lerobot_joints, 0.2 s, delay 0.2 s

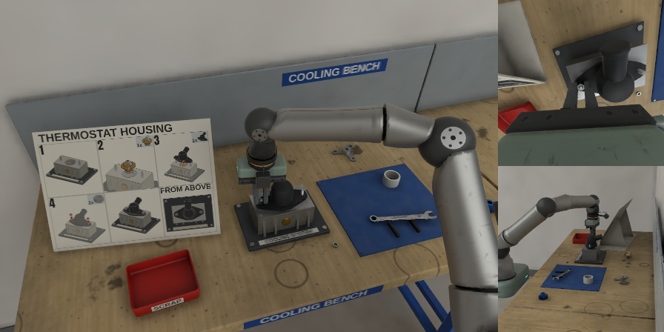R joints 15 49 78 87 -48 83 -105, 513 275 951, 1 0 -100, -17 -98 0, 12. Torso joints 402. Camera -142 477 1657, 73 -19 -66, -26 -96 -1
{"j1.pos": 14.9, "j2.pos": 49.2, "j3.pos": 77.9, "j4.pos": 86.9, "j5.pos": -48.5, "j6.pos": 82.6, "j7.pos": -105.1, "grip.pos": 11, "t1.pos": 401.6}

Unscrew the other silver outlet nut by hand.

{"j1.pos": 15.6, "j2.pos": 53.1, "j3.pos": 82.6, "j4.pos": 86.8, "j5.pos": -52.5, "j6.pos": 86.0, "j7.pos": -127.6, "grip.pos": 0, "t1.pos": 401.7}
